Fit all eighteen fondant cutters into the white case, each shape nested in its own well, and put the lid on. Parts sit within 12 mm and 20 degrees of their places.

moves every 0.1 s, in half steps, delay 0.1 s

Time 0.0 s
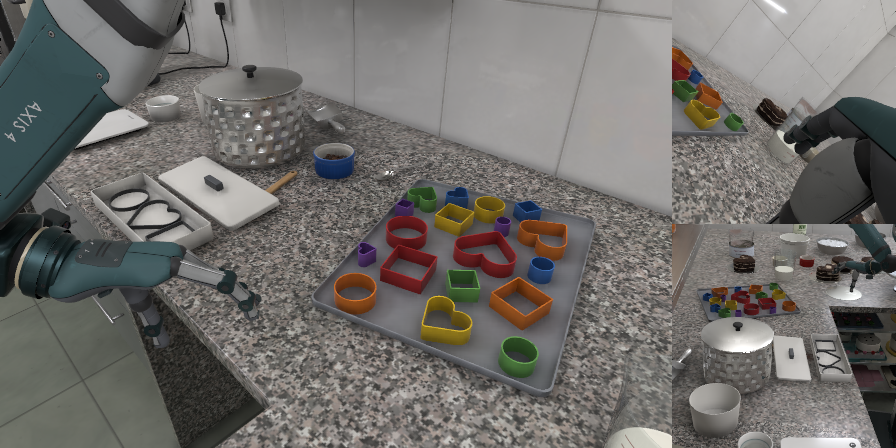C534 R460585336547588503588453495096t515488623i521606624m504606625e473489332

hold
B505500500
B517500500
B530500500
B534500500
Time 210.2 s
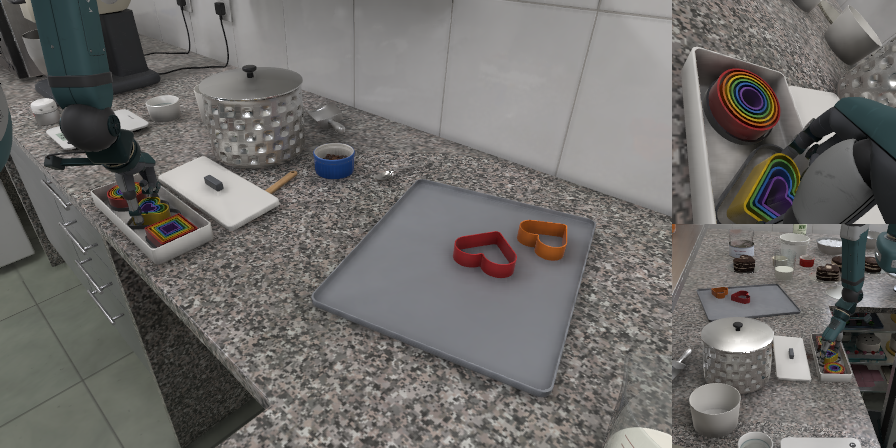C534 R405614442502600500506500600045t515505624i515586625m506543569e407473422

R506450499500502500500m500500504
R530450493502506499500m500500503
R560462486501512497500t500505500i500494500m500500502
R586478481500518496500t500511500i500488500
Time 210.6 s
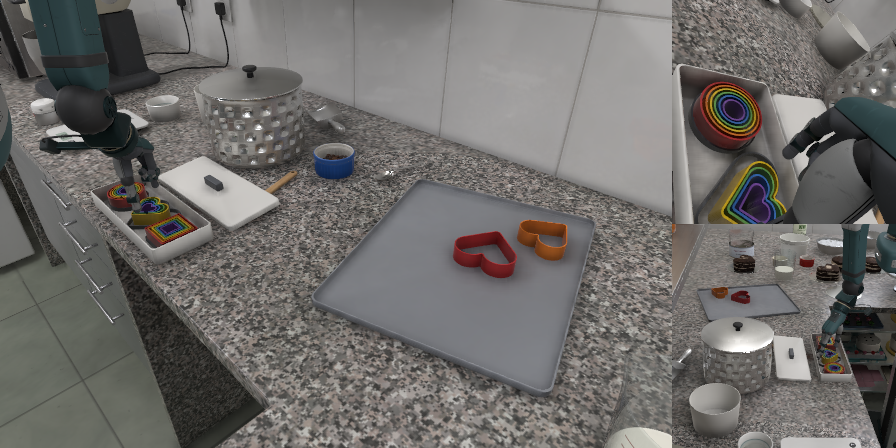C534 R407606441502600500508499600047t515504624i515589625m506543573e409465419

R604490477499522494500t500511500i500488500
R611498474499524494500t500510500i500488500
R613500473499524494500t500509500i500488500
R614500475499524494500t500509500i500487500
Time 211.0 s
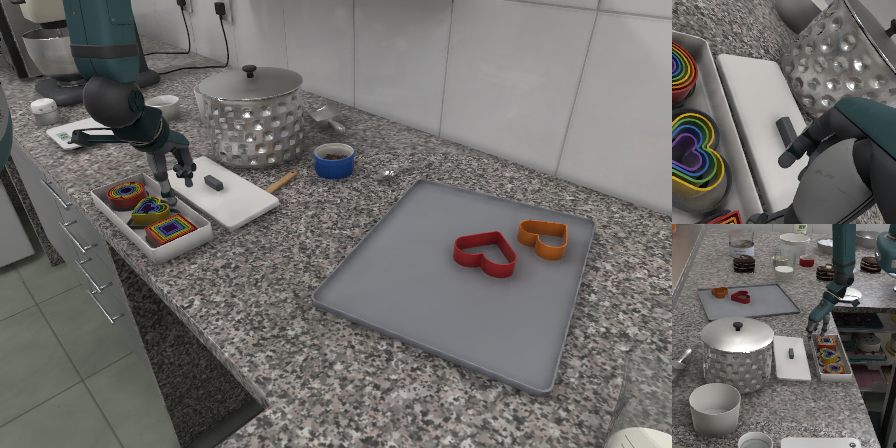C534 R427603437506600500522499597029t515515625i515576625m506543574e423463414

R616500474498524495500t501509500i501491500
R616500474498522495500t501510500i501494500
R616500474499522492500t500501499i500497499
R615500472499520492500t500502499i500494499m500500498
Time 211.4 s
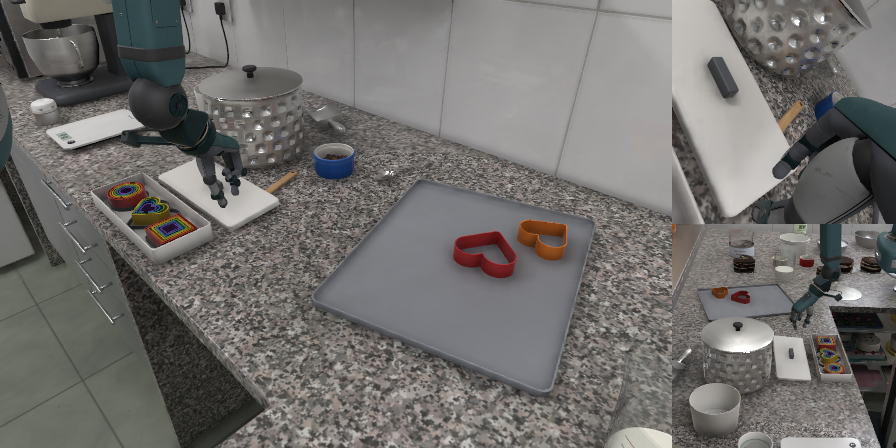C534 R450603432509600497539499592012t515526625i515564626m506543574e439462407

R615500472498520495500t500504500i500499500m499500500
R613498473498518495500t500503500
R613498473497516493500t500504500m500500501
R613500473497516493500t500501500i500498500
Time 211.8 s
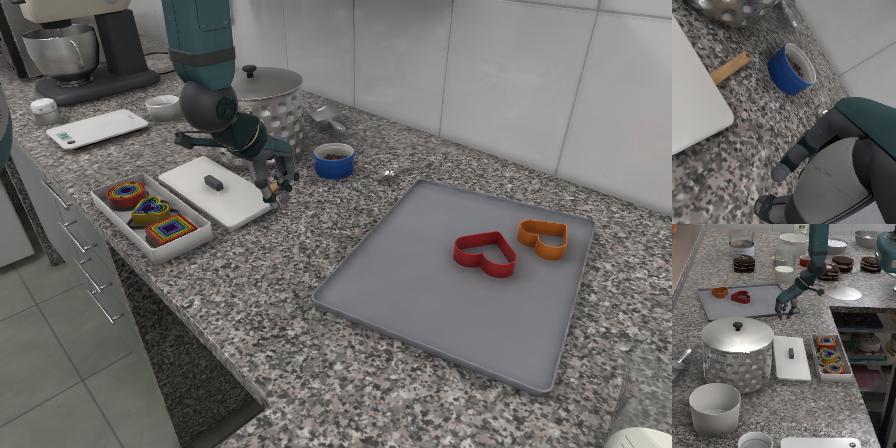C534 R474603427513599494552498586007t515530624i516561625m506543574e452463399

R613500473496514495500t500502499i500496499m500500498
R613500473496514495500t500501500i500498500m500501500
R613498473498512495500i500502500m500500501
R613498473498512495500
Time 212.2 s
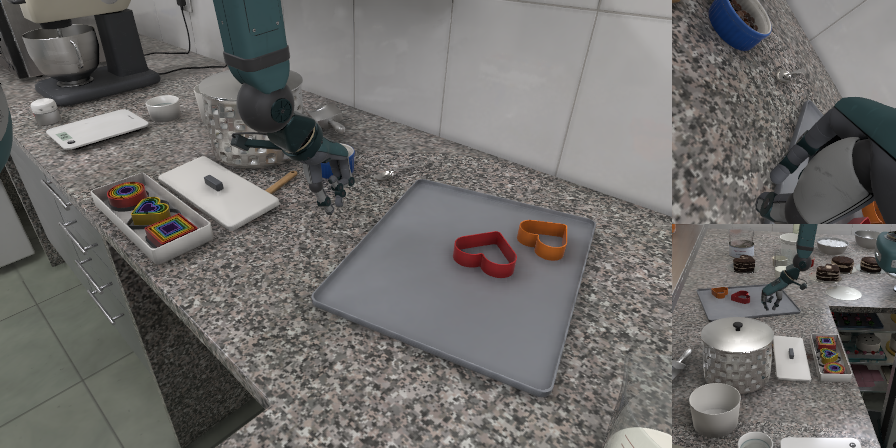C534 R497603421515598490560499580004t516532624i516558625m506544573e461465390

R613500473496510495500
R611500474496508495500
R611500474495508494500
R611498474496508495500
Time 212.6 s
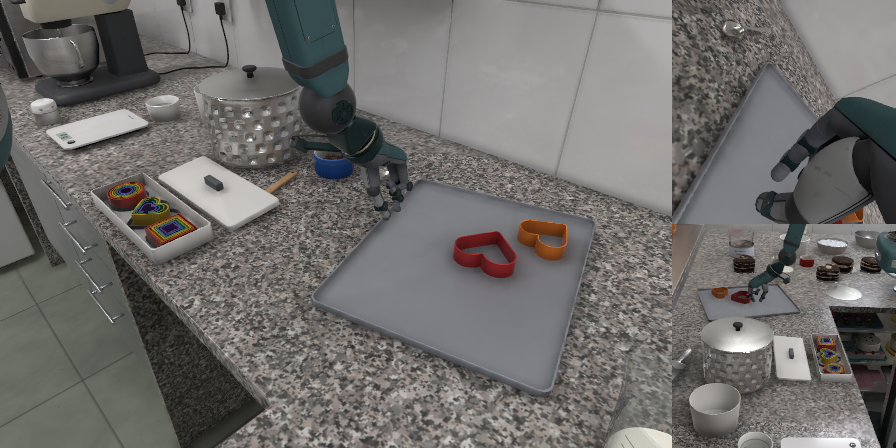C534 R521603416517597486566499575005t516532624i516561625m506543575e469469383

R611500474496506495500
R611500474495506494500
R609500475496504495500
R609500475496504495500
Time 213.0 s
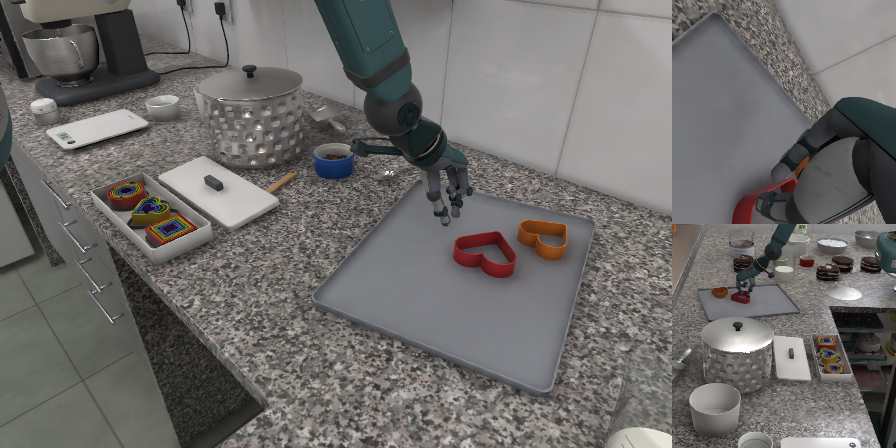C534 R544603411520596482570499572005t516532624i516561625m506543575e475477376

R609500475496504495500
R604504477496504495500
R594510479498502495500
R572520485498500495500
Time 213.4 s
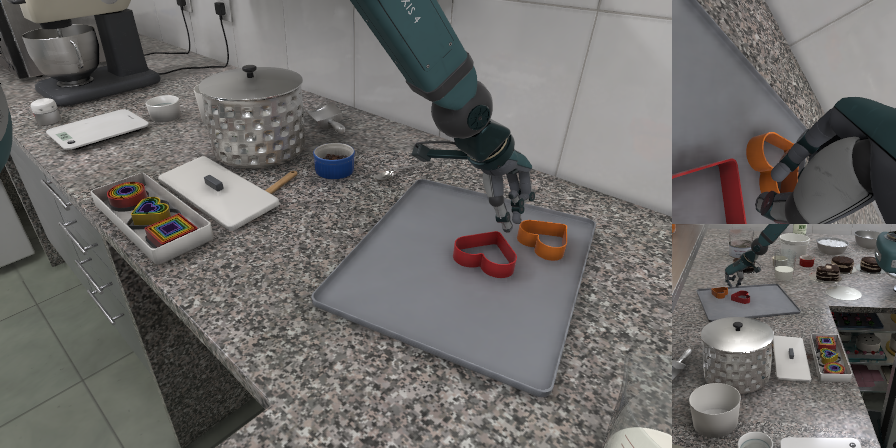C534 R567604405521595478572501569005t516532624i516561625m506543575e479491371

R549526491498500496500
R524520496
hold
hold
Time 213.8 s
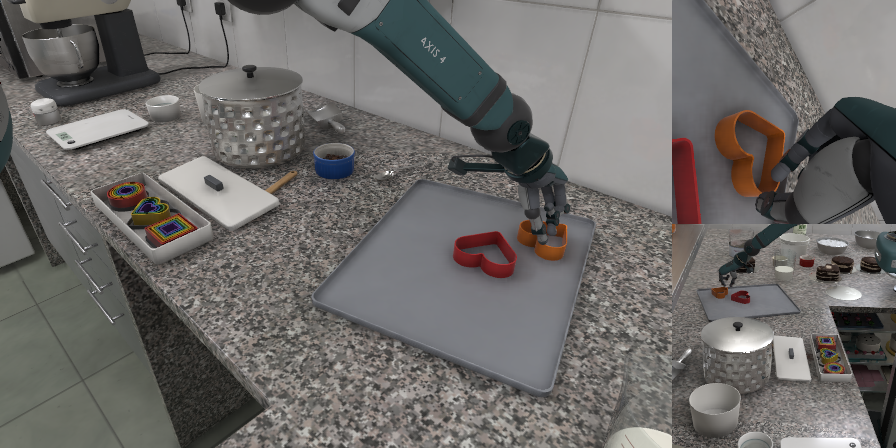C534 R579608403522594476573501569005t516532624i516561625m506543575e480506368

hold
R500514500
R502528499
R499534498e489548496
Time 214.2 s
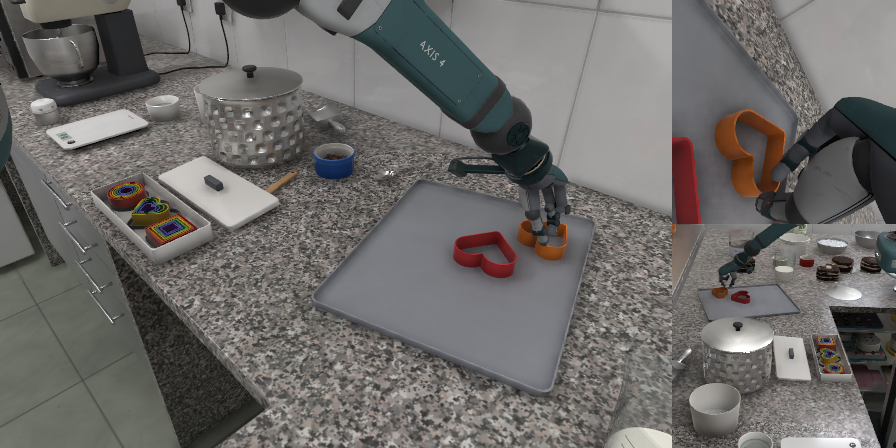C534 R579609403523594476572500569005t516532624i516561625m506543575e480508368

R500526500
R500514500
hold
R500500500
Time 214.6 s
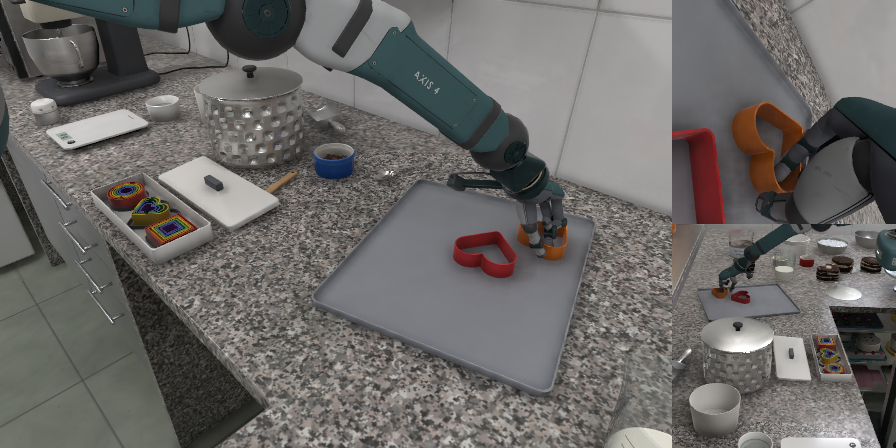C534 R579614403523594476573500569005t516532624i516561625m506543575e478516368

Rt499504500i500496500
hold
Rt500504500i500496500
Rt500504500i500496500
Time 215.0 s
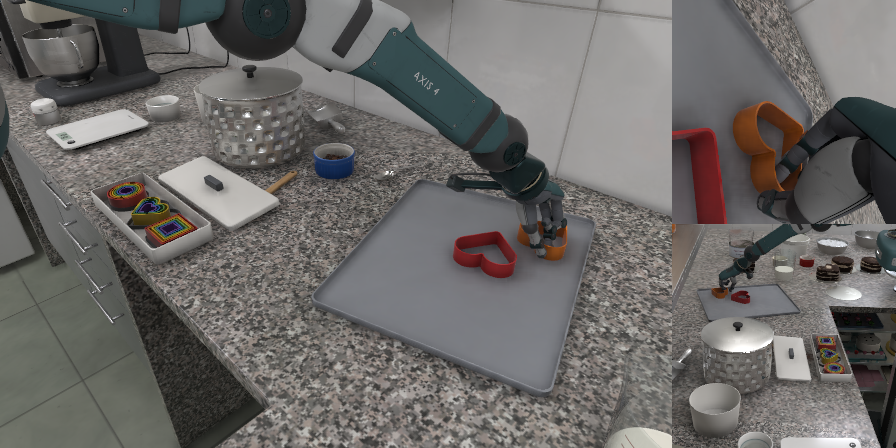C534 R579614403523594476573500569001t515534624i516558625m506543575e478516368

Rt500504500i500496500
Rt500504500i500496500
Rt500504500i501496500
Rt500501500
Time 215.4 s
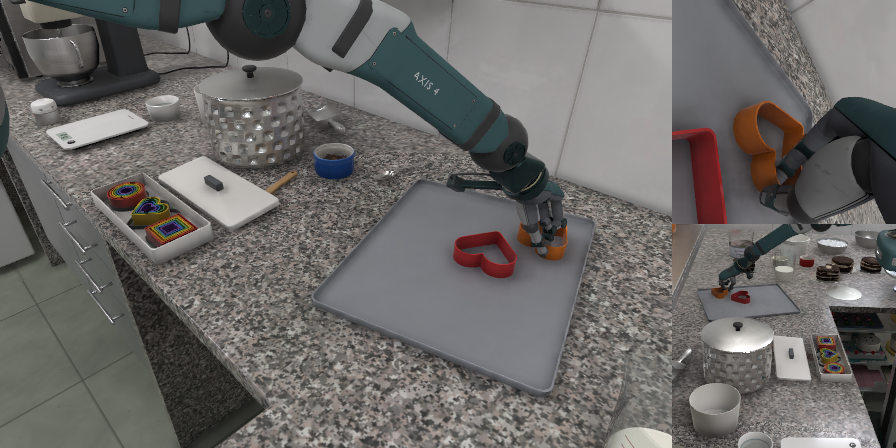C534 R579614403523594476573500569000t515539624i516554626m506543575e478516368

Rt501503499i501496499m500500498
Rm500500497
Rt500505498i500495498m500500497
Rt500505499m500500497
Rm500500497
hold
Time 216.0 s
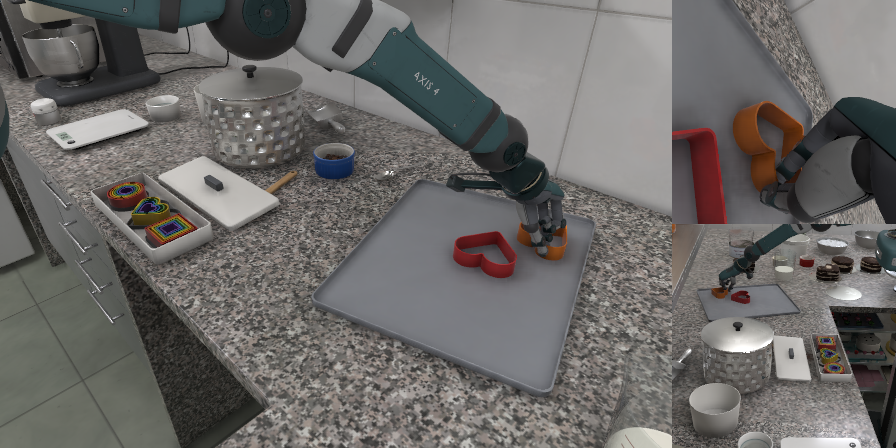C534 R579614403523594476573500569000t515539624i516552626m506544571e478516368

hold
R500472500
R496448502
R478444505500498500500
R452462511500494500500
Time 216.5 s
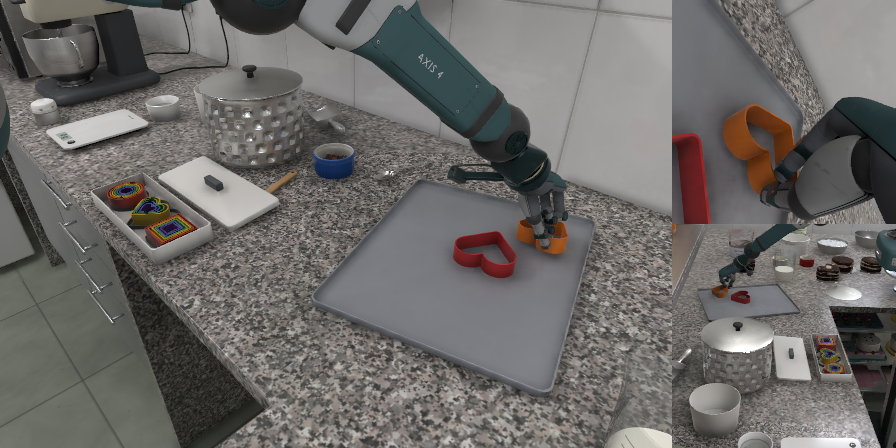C534 R579609403523594476572500569000t515540625i516553626m506544569e480508368

R427478518500492500500
R407488523498492501500
R397496525499490503500
R393500526499488503500
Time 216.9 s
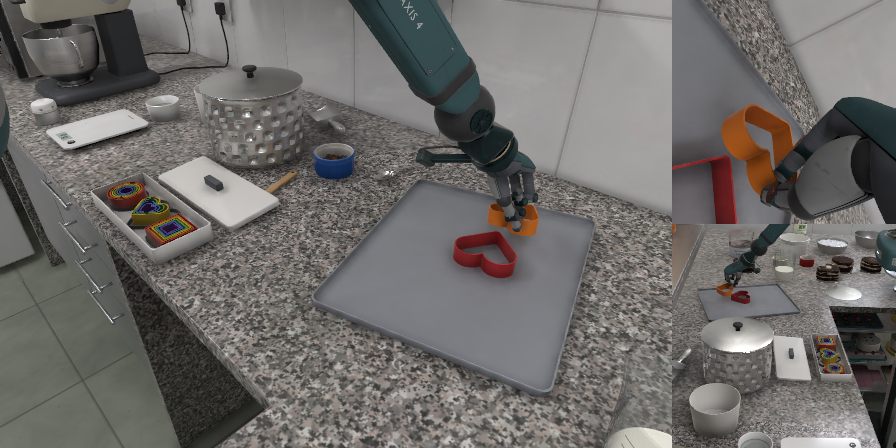C534 R564603406525594477569499573000t515540625i516553626m506544569e479488372

R392502527500488500500
R393504526500488500500
R400512526501488502500
R415522521499490503500
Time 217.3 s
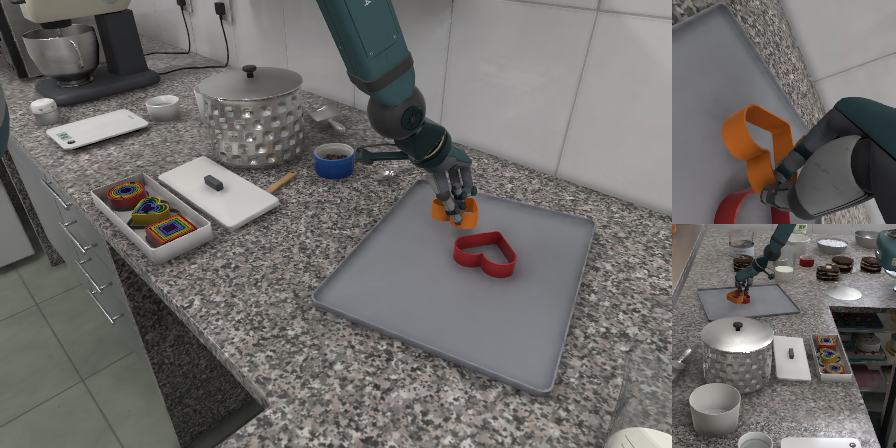C534 R542603412527594479562499578000t515540625i516553626m506544569e474476378

R445534514499492503500
R473542508
R489540505
R497532503503502501500
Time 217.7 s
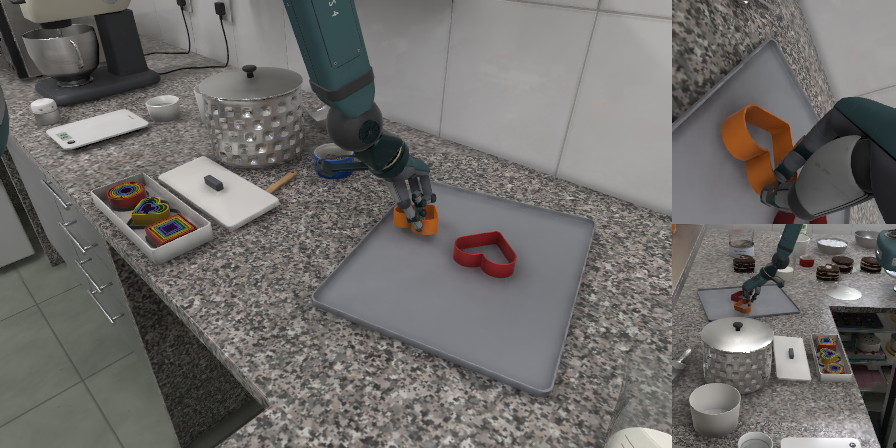C534 R529610415527594480558500582000t515540625i516553626m506544569e472477382

R503520501509516511500
R505508498515532519500
R507502497521538521500
R505502496523540521500
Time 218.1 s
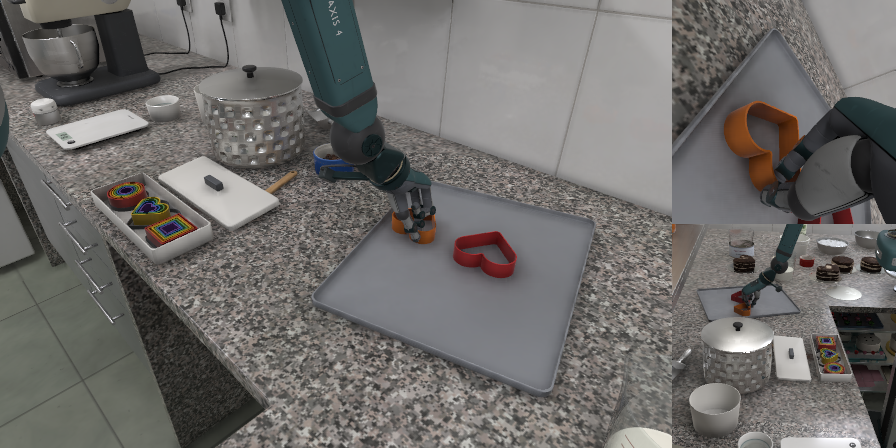C534 R529614415518597484567500575000t515540625i516552625m506544569e473481382

R505502496524542520500
R504502494524542518500
R504502494524542515500t503505498m500500499
R501502493525542513500
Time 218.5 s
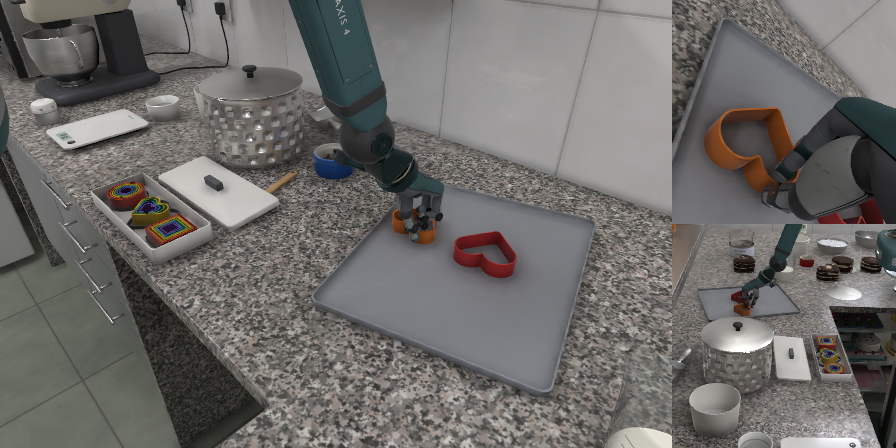C534 R529614415501600498586500551000t514539625i516552625m506544569e474482380

R501502493529542511500
R501502493530540508500
R499502494531540506500
R499502492531538506500
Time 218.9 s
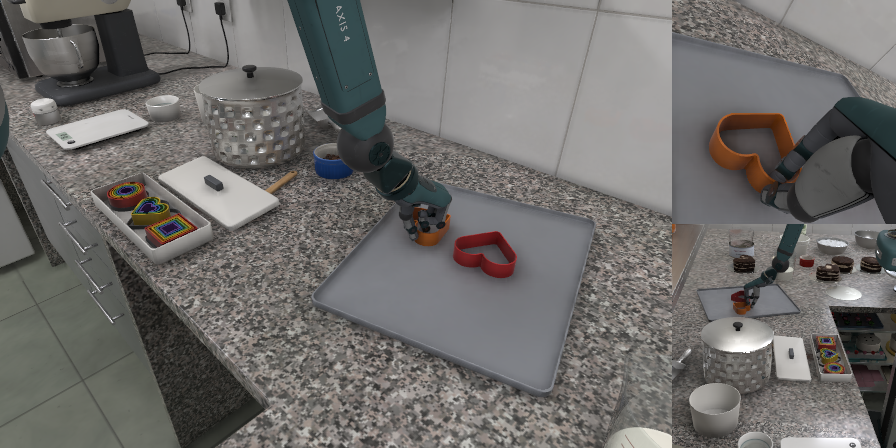C534 R530615415496598519597500523000t515540624i516552625m506544568e475482379

R499502492532538503500
R499504494531532501500
R499502498506506499500
R501500502482482499500
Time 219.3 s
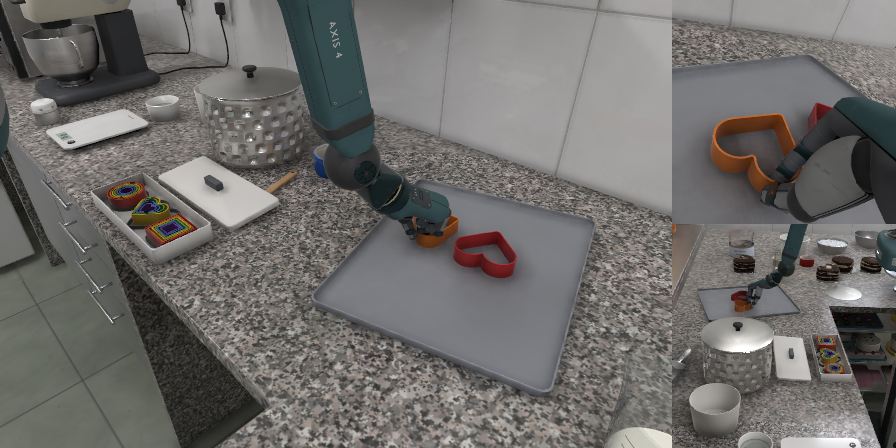C534 R530615414502591542600500496000t515539624i516552625m506544568e476484378

R502496504482482499500
R501496502t500504499i500497499
Rt500501500i500499500
Rt500499500i500501500
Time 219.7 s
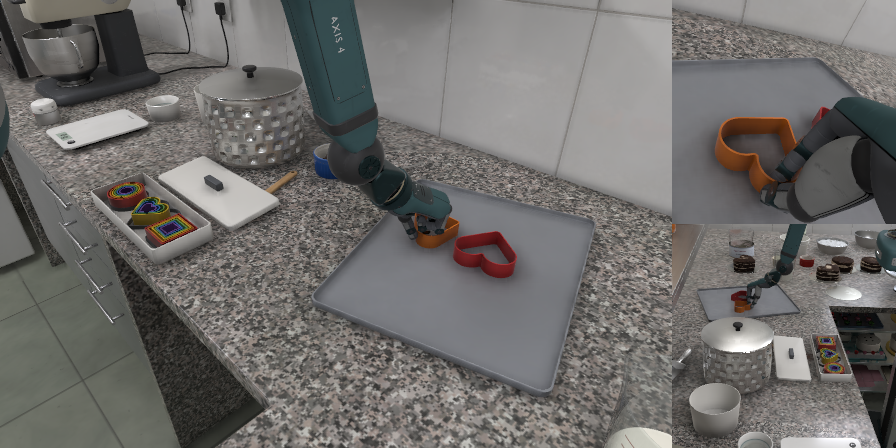C534 R529614414498594534600500505000t516539624i516552625m506544568e476483378

Rt500497500i499503500
Rt500495500i499505500
Rt500493500i499509500m500500502
Rt500496500i499507500
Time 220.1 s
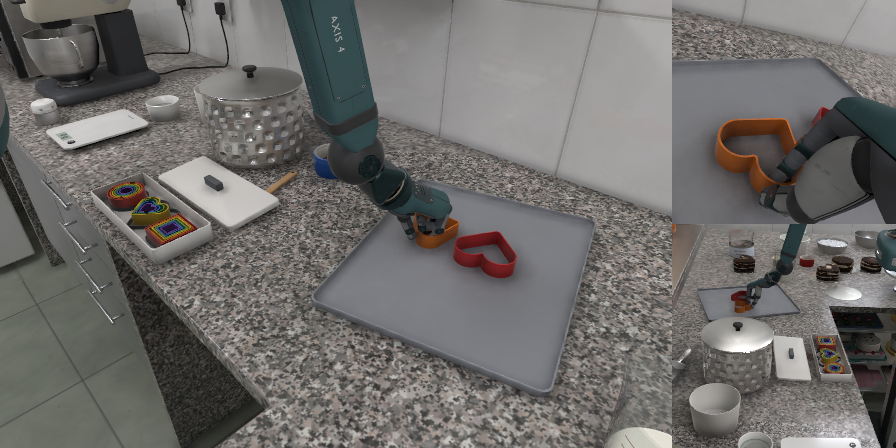C534 R529614414498594534600500505000t515536624i516555626m506544568e476483378

Rt500498500m500501503
Ri500501500m500500502
Rm500500502
Rm500500502
Rm500500502
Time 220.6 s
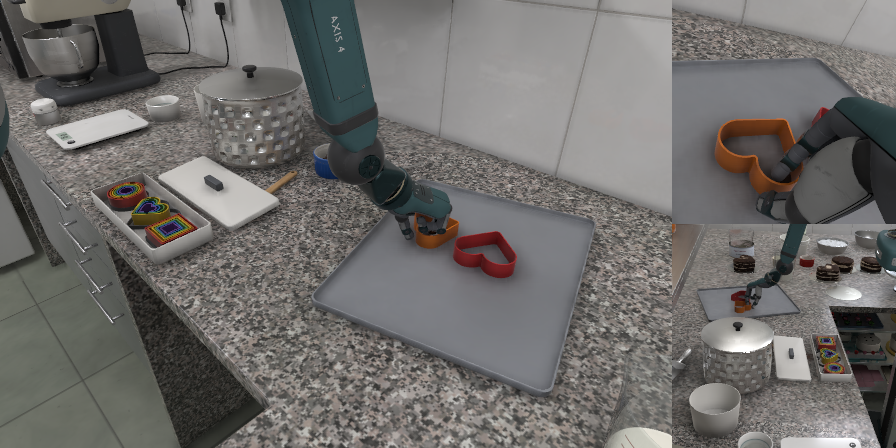C534 R530614414498594534600500505005t515532624i516562626m506544573e476483378

Rm500500502
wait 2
R500472500
R501446502497496499500
R505446506482476490500
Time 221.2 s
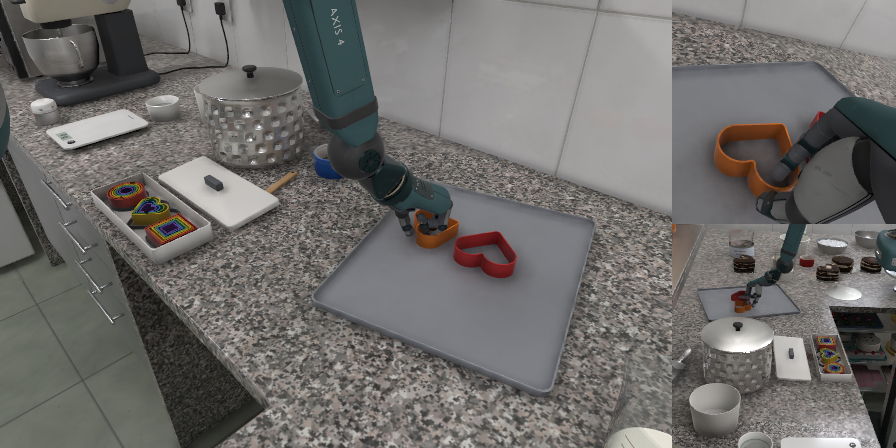C534 R530610414499594534600499505005t515532624i516562626m506544574e475481378

R508466514467454484500t500494500i500505500
R514484520458444480500t500482500i500517500
R517494523458442480500t500472500i499526500
R515502524460442479500t500471500i499529500
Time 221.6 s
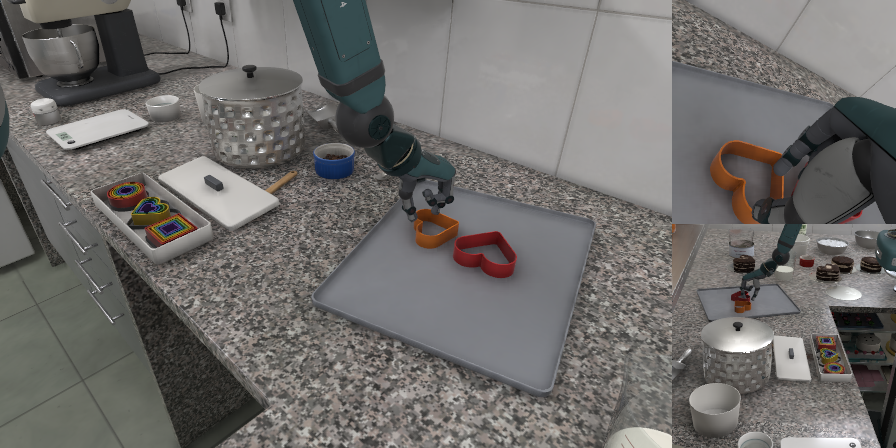C534 R532604416503599510592493538022t515521625i515572626m506544574e473474379

R513508525459440477500i500521499
R512516521459440477500t500489499
R507522516463444477500
R502516510478466486500
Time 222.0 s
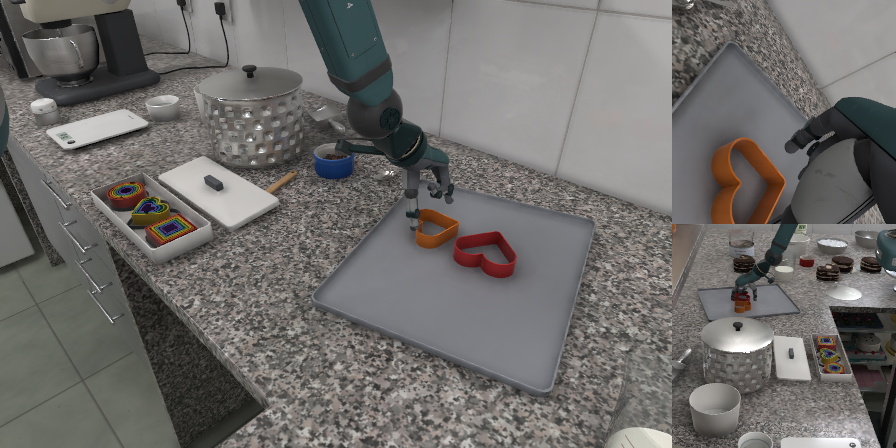C534 R536607420520597485566498575059t515497624i515598625m506544574e473477382

R501506502491488495500
hold
R500498500500500500500
R500500500
R498510501
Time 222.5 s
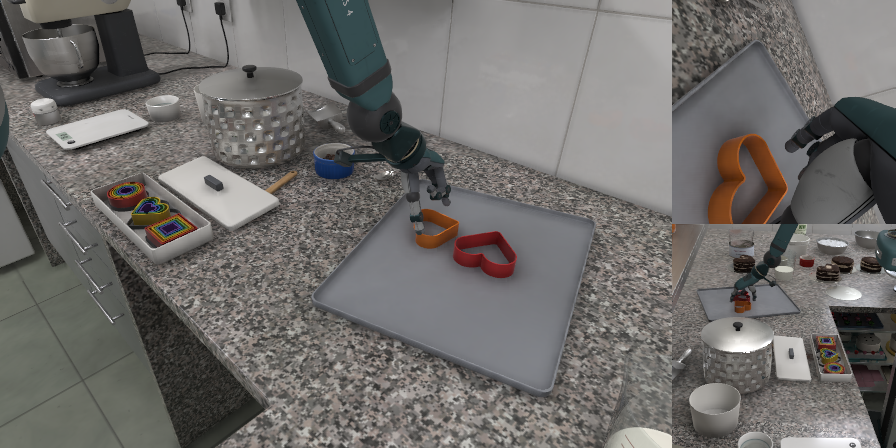C534 R536608420526595481558500581060t515496624i515598625m506544574e472479383

R497520499t500502500i500498500
R499524498t500506501i500494501m500500498
R499524498t500502500i500498500m500499500
R500516500t500501500i500499500m500500501
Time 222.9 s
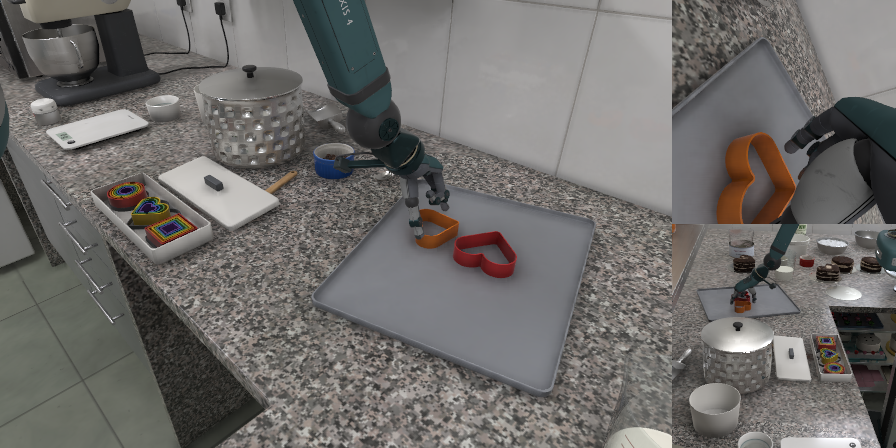C534 R536611420526595481558500581057t515498624i515596625m506544574e473482383

Rm500500501
hold
Rt500505500i500495500
hold
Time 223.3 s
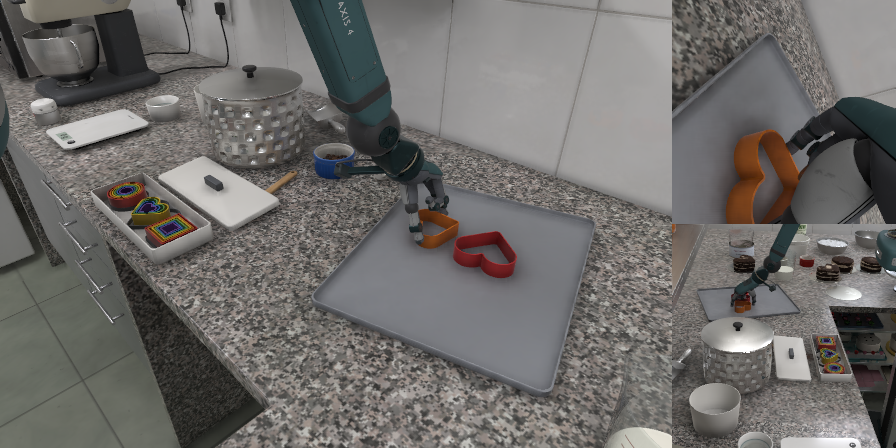C534 R536613420526595481558500581055t515499624i515595625m506544574e473484383

Rt500505500i500495500
Rt500501500i500498500
Rt500504500i500496500m500500498
Rm500500497
Rt500505500i500495500m500500497
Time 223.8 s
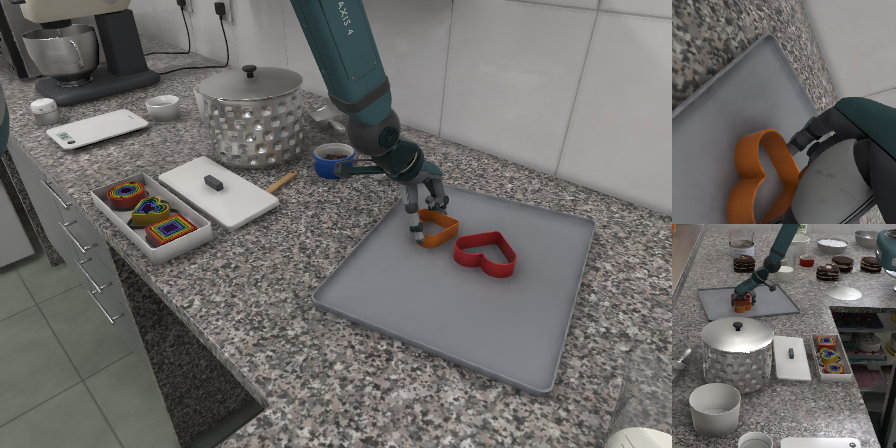C534 R536613420526595481558500581050t515502624i515590625m506544573e473484383

Rm500500497
Ri500495501m500500497
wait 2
R502502499508514507500
R504502498515528518500
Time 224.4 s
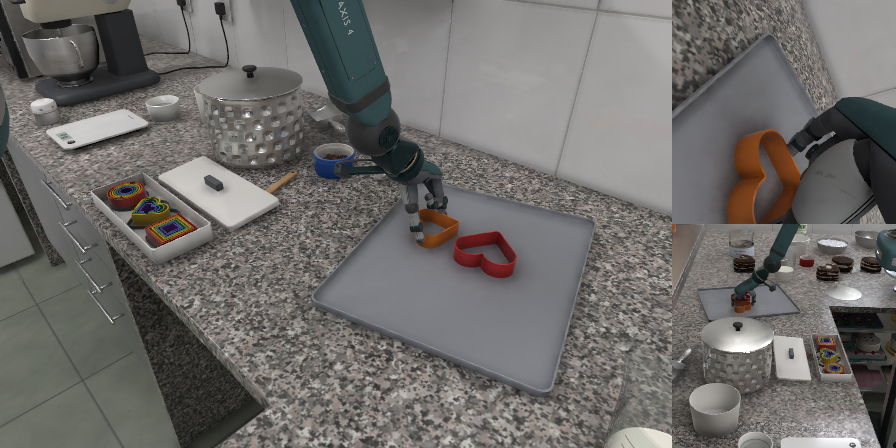C534 R536613420526595481558500581049t515503624i515590626m506544569e473484383

R505502496518534520500
R505500496520536520500
R505500496519536518500
R503500497517530514500
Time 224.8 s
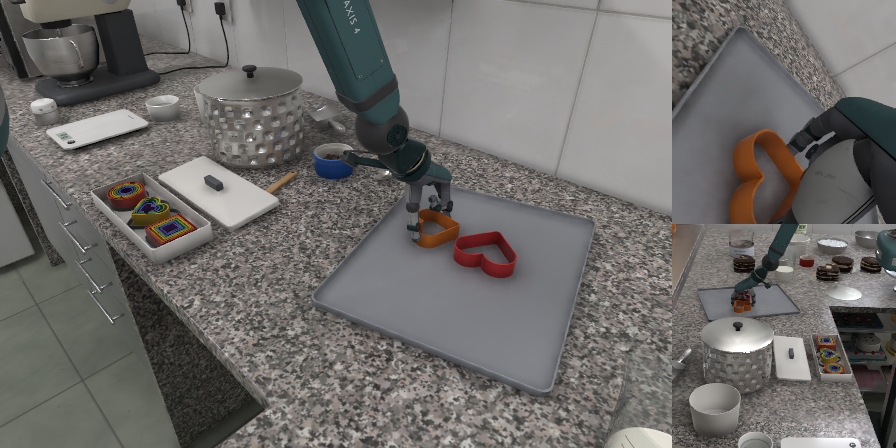C534 R536614420510599489575500566049t514503624i515590626m506544569e474485382

R500502500500502500500
R499496503486474489500
R497472503486474489500
R496446502494490496500
